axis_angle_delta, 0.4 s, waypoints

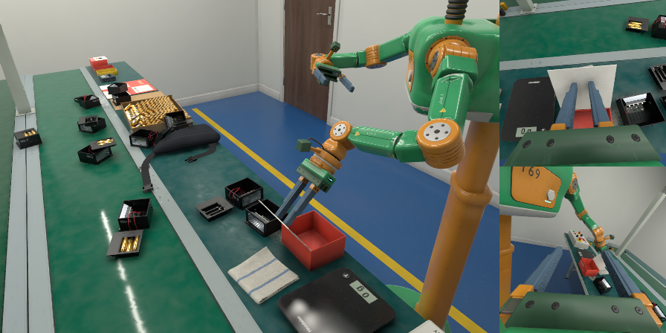R 320 -61 314, -37 93 -7, 87 37 32, 80. L 392 394 137, 49 51 -71, 71 -70 0, 22. Camera 270 1046 640, 26 -83 -49, -96 -28 -4

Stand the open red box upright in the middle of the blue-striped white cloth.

right position: 0.0 0.0 0.0
left position: -11.3 -2.8 -3.8; rotation: 0.25 -0.71 -0.66 0.1
